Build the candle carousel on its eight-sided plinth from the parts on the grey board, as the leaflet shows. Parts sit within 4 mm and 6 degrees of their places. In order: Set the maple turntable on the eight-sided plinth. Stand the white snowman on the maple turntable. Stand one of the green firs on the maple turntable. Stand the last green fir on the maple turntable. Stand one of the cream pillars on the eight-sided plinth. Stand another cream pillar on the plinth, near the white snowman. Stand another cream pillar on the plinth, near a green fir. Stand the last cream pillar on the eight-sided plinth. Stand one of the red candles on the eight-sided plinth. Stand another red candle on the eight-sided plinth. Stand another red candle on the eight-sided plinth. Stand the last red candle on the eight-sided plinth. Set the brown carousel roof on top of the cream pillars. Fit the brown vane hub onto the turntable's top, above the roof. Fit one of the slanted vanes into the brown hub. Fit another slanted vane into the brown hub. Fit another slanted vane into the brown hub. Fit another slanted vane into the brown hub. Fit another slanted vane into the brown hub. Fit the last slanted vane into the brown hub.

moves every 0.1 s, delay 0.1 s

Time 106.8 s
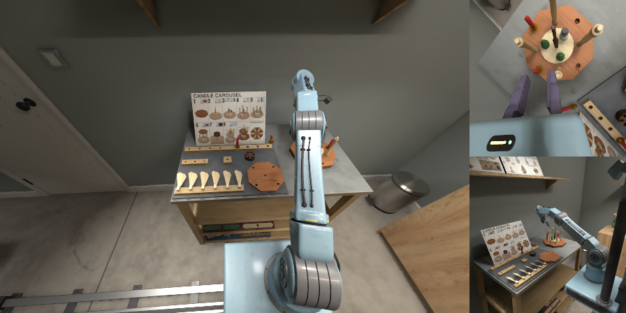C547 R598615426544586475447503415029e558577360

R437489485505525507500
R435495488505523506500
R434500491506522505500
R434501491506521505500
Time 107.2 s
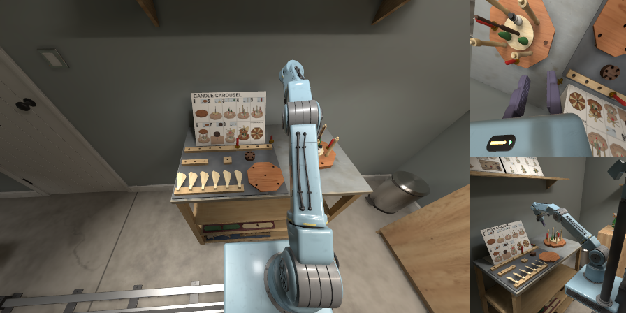C547 R571610420525592470420502440029e548567355

R433501491506521504500
R434502492507521504500
R435501492507521503500
R437500492507521502500
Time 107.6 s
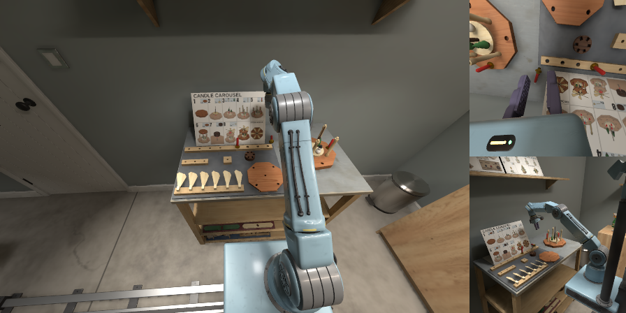C547 R542611416510596474405501468029e537558349

R436505495508522502500
R437510497509523501500
R444522503510526500500
R453534510511528499500
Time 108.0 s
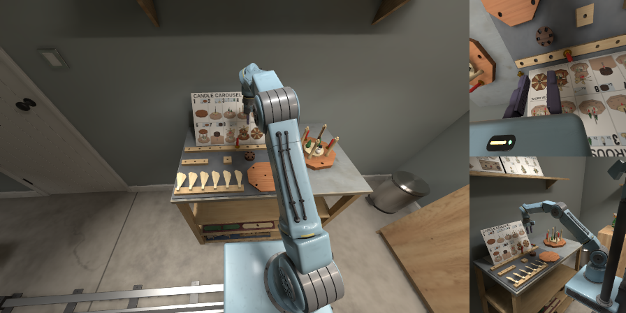C547 R514614414501599484400501502029e525553343

R467545516510527498500
R481548519509523498500
R493540517507517498500
R499527512504511499500
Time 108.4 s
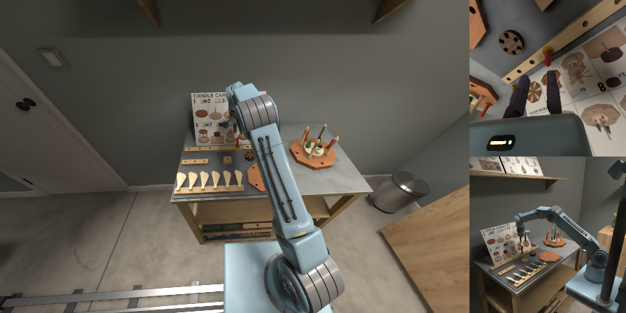C547 R502631420499600497407501536029e514559344

R502513506502505499500
hold
hold
hold
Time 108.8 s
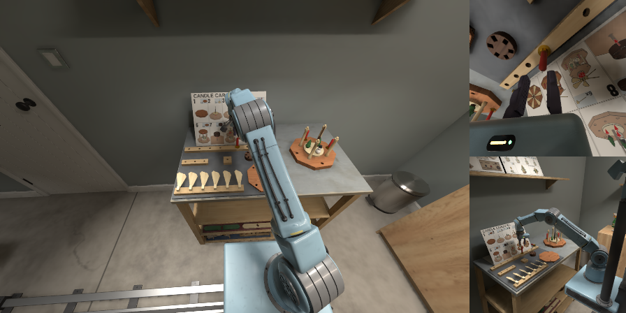C547 R501638423501600500411500545029e512562346

R500510501500500501500
R499520501
R500524501
R501522500
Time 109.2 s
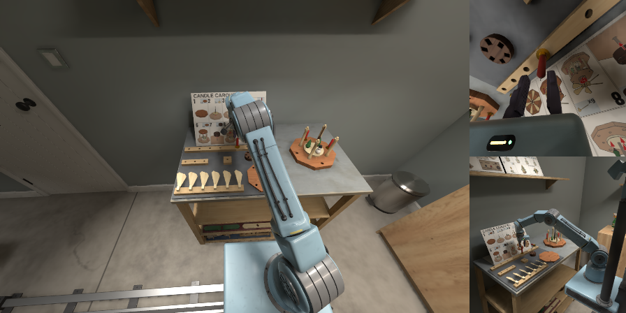C547 R501644423500600500411500545029e512564347

R502517499
R502511499
R501505499
hold
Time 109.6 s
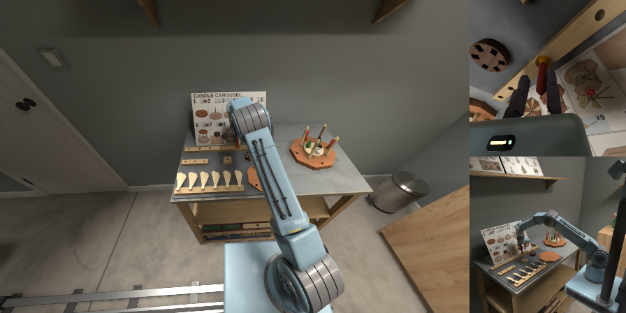C547 R502650423500600500411500546029e512567348

hold
R500500500500500500471
hold
hold
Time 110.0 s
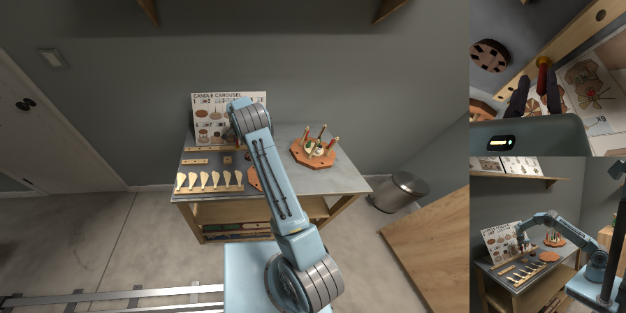C547 R502650423500600500411500546026e511567348

hold
hold
hold
hold
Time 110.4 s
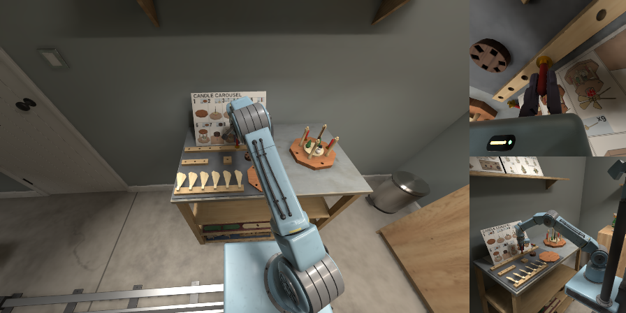C547 R502650423500600500411500546012e511567349

hold
R500491500
R500481500
R500477500
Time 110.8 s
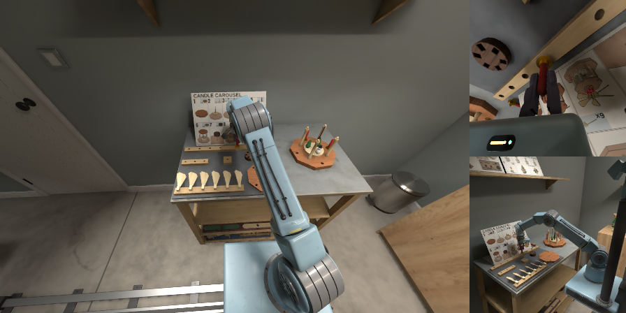C547 R502648423500600500411500546012e512566348

R503481500501502501500
R521489497500511501500
R542497494500521500500
R556502493500528500500
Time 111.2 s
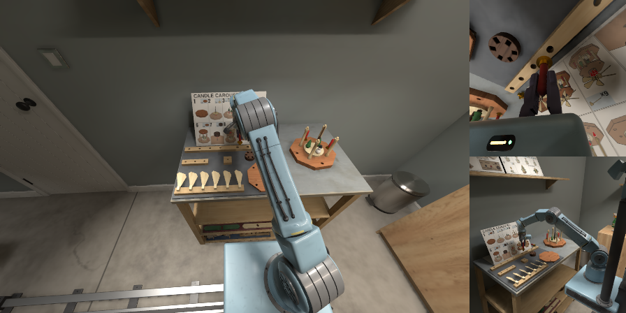C547 R508641422499600501417499556012e514562346

R562502492500532500500
R564502492500533500500
R565503492500534500500
R564503492500534500500
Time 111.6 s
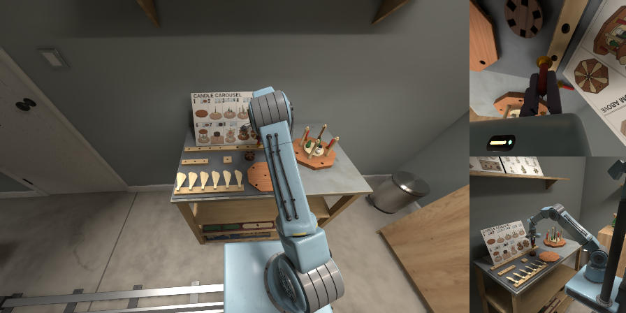C547 R535642419499600501453498588012e522557345

R564502492500534500500
R564502492500533500500
R563503492500532500500
R561503492500532500500
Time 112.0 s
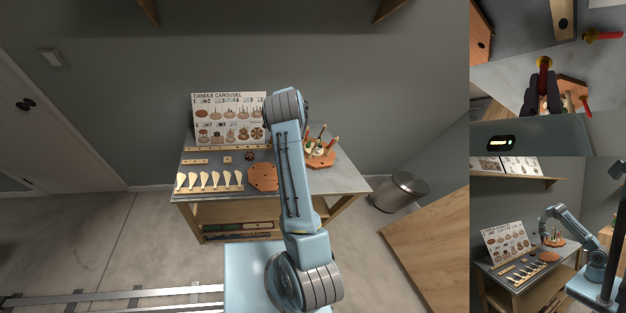C547 R564643415499600501502499600012e532557347

R558502493500530500500
R545502495500523500500
R530501496500516500500
R515501498500508499500
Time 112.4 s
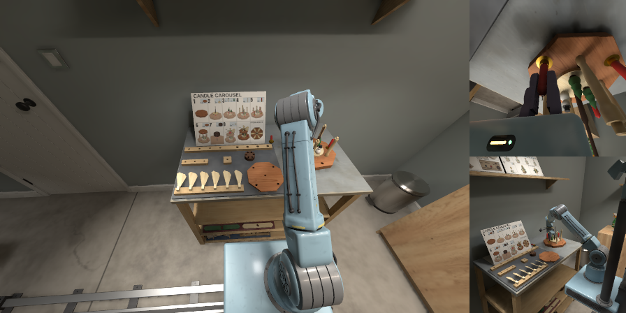C547 R586645413500600501542499591012e542560351

R505500499
hold
hold
hold
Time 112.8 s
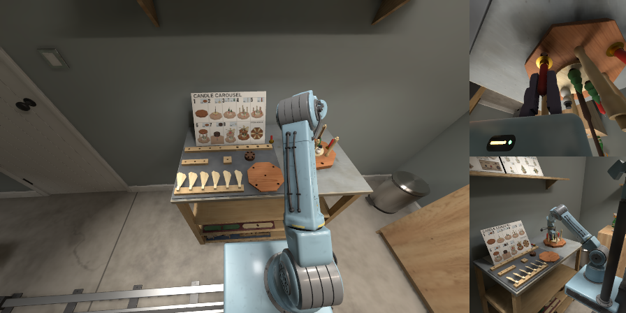C547 R589645412500600501545499589012e544561352

R499502500
R500505500
R500506500
R500505499
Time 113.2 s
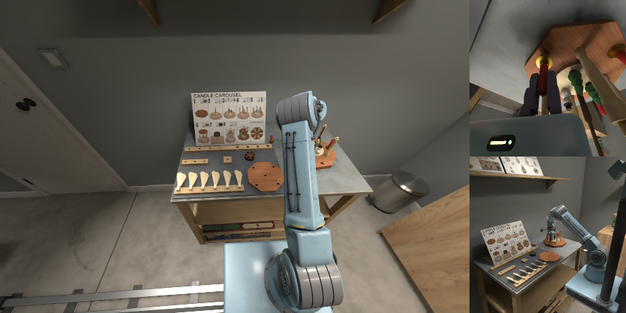C547 R589646412500600501545499589012e544561352

R500505499
R500505500
R500505500
R500505500
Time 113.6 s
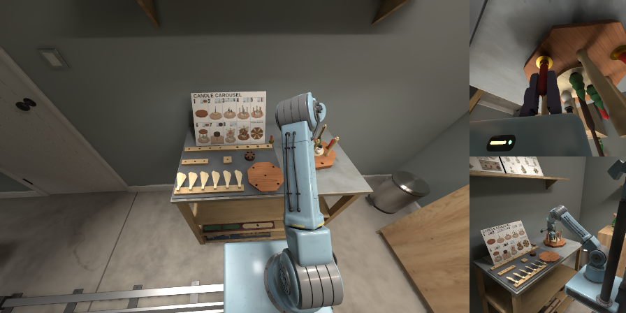C547 R589648412500600501545499589012e544562352

R500505500
R500505500
R500505500
R500505500
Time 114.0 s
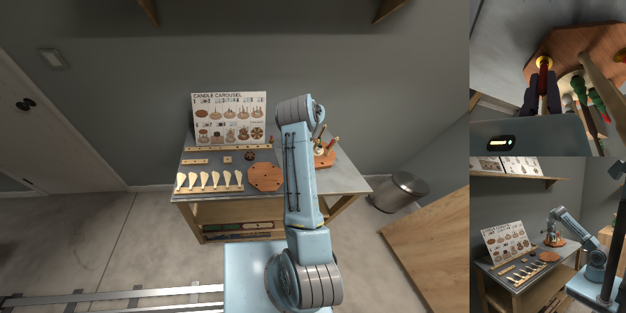C547 R589650412500600501545499589012e544563353

R500503500
hold
hold
R500501500500500500510
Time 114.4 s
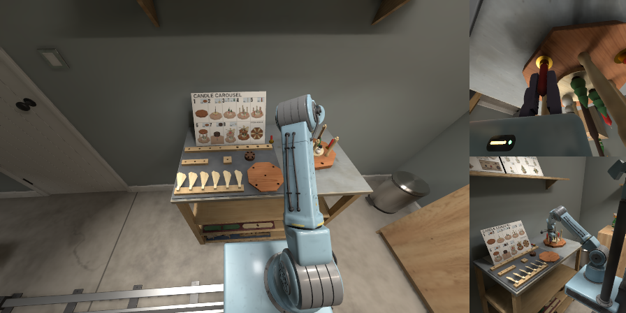C547 R589651412500600501545499589012e544564353

R500500501
hold
R500496501
R500485501
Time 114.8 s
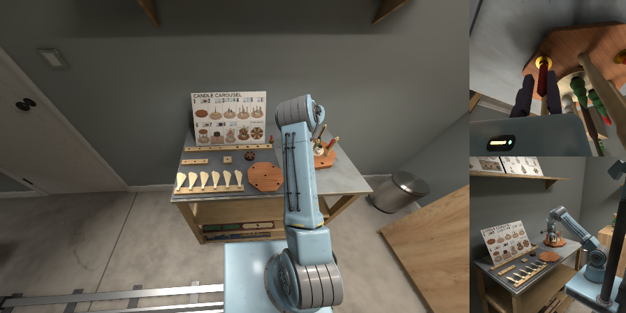C547 R589651412500600501545499589022e544564353

R500473500
R500467500
R499470502500498500500
R492482509501489500503
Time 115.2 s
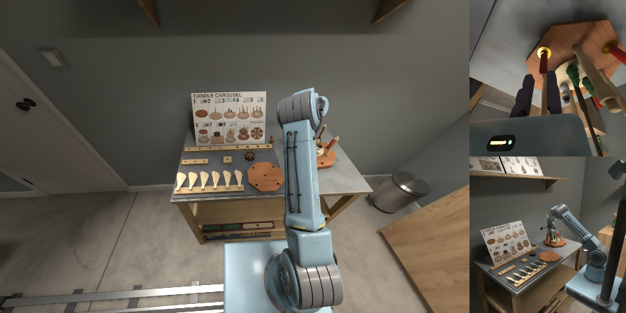C547 R589639413500600501545499589022e544560350

R484494516502478499500
R477500522502471499500
R474500525502467500500
R473501526503465501500
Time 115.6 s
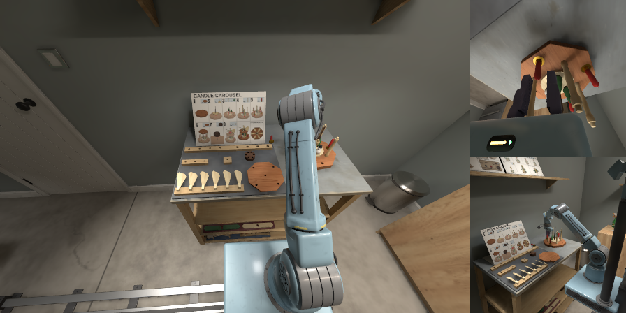C547 R581636420500600504511496599025e544559350

R473502526503465501500
R473503525503466501500
R474506524503466501500
R477512521503465502500
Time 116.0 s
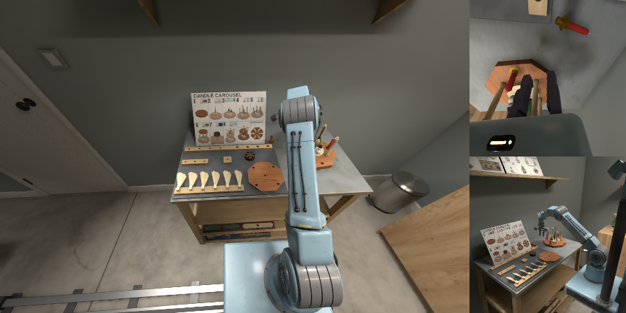C547 R569637431496600508460491591025e545563353

R479519518502465502500
R483525516502466502500
R483528514502466503500
R486528512501469503500
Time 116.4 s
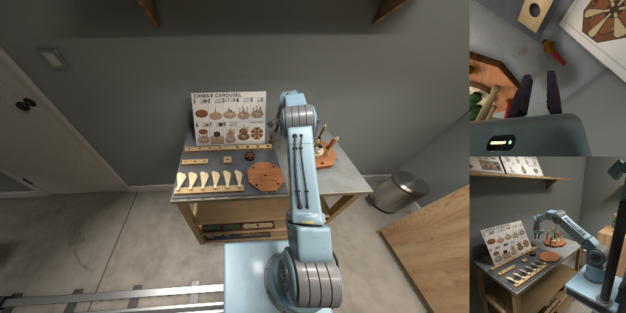C547 R560646439489599507419487557025e549572358

R486525511501471503500
R489520509501478502500
R493513506501485501500
R497506503500492501500
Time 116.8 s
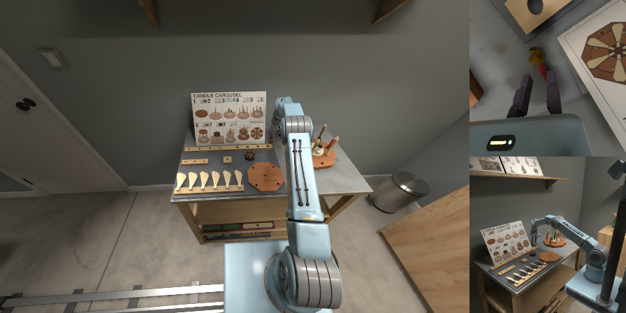C547 R555655443484599503405484525025e551584363

hold
R500501500
hold
hold
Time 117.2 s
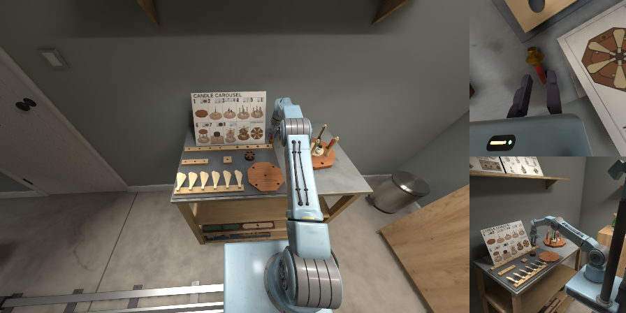C547 R554657444483598502403483518025e552587365

hold
R502511503499501499500
R504522506498501498500
R504524505
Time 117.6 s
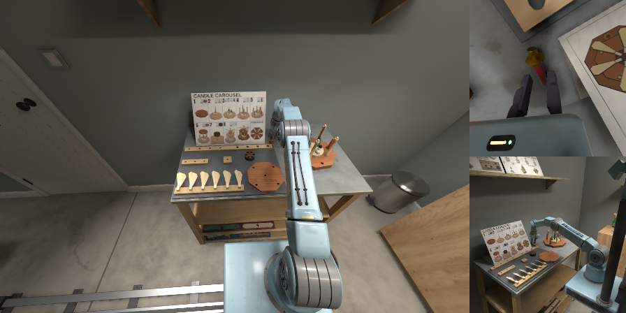C547 R555660445484599501403484519025e552589365

R503516502
R502508500
hold
R500506500500500500475
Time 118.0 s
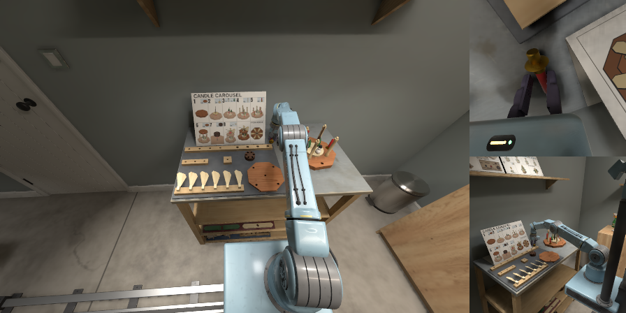C547 R556664446485599501403485520024e553596367

hold
R501506500
hold
R498504500
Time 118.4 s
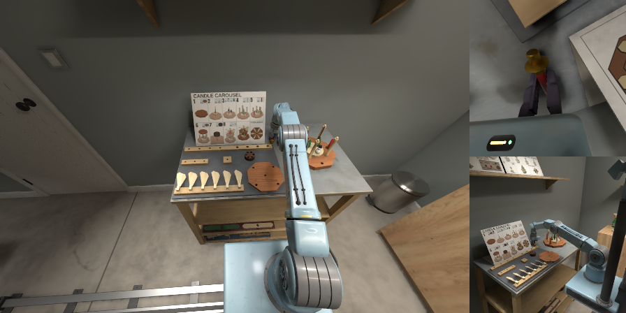C547 R557665446486599501403486520013e552595367

hold
hold
hold
hold
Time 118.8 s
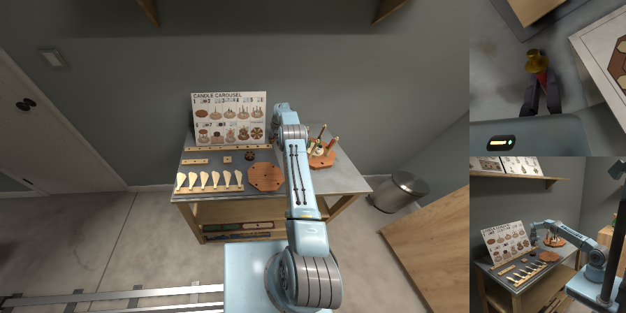C547 R556665446485599501403485520012e552595367

R498494500
R498484500
R500477500
R500476498500501500500
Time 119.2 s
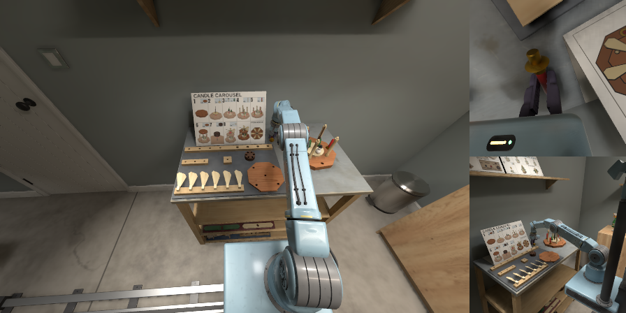C547 R556660446485599501403485519012e552594367

R497481490500506499500
R493484481500511498500
R491486474499513498500
R489488468499516497500e477454479
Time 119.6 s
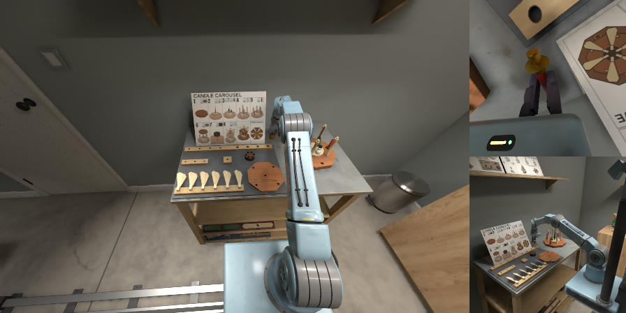C547 R554652440486599502406486530012e550581363

R488489463499518496500
R485491458498521496500
R484496453498523496500
R484506455497524495500
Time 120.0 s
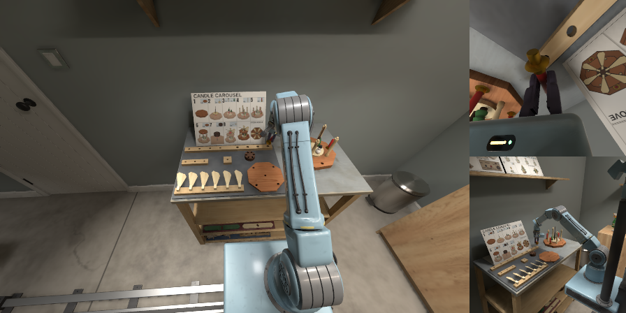C547 R549649426492600503416491553012e540562352

R487517463497525495500
R492525477497522496500
R497522489497515498500
R499515497498508499500
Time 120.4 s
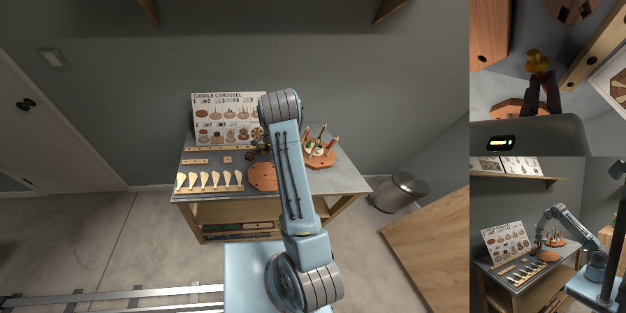C547 R543656409499600501442499581012e528555345

R500507499
hold
hold
hold
